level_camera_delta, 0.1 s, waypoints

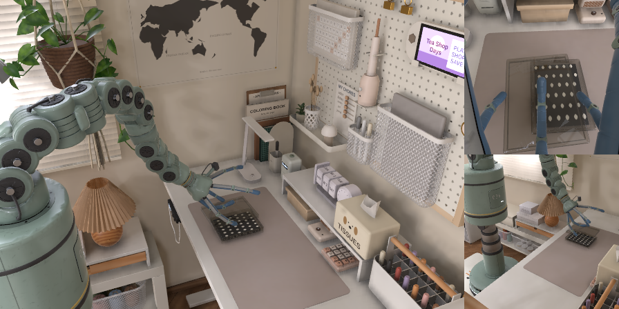R -15 903 1228, 69 69 22, -36 58 -73, 144, tips 0 -144 165, 133 -43 169, 44 61 194, 9 -12 175, -72 -23 194. Camera 973, -1 49 87, 100 2 0

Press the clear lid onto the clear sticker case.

R500501499500500500486t500501500i500500500m486481501r500500500l522508501
